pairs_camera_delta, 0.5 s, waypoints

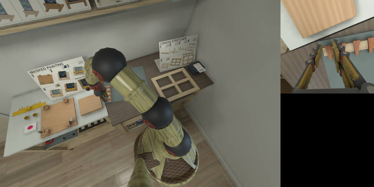R -317 42 938, 0 47 88, -6 -88 47, 30. Base. Camera 911, 0 -47 -88

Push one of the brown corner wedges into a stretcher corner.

position x=+0 y=+11 z=+21 rotation rx=-0.2 ry=-0.3 rz=-1.8 | base forward=+0 left=+1 turn_left=+0.0
